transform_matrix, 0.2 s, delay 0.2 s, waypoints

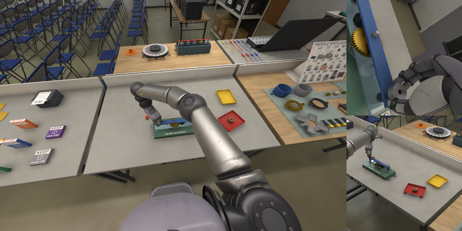R 476 31 904, 1 0 -100, -84 -54 -1, 17, tips 12 23 104, 20 52 105, 5 54 105, -8 36 47. Base. Head -8 55. Camera 123 -11 1451, 57 -8 -82, -14 -99 0
matrix: 0.544 -0.839 0.012 0.476 -0.839 -0.545 0.000 0.031 0.007 -0.010 -1.000 0.904; gripper: 0.017; thumb: 0.012 0.023 0.104; index: 0.020 0.052 0.105; middle: 0.005 0.054 0.105; ring: -0.008 0.036 0.047
base: 0.000 0.000 0.000
head: -0.138 0.960

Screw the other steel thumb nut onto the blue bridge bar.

matrix: -0.451 -0.892 0.007 0.475 -0.892 0.451 -0.001 0.032 -0.003 -0.007 -1.000 0.902; gripper: 0.003; thumb: 0.014 0.039 0.100; index: 0.018 0.044 0.102; middle: 0.005 0.047 0.102; ring: -0.008 0.036 0.046
head: -0.120 0.942
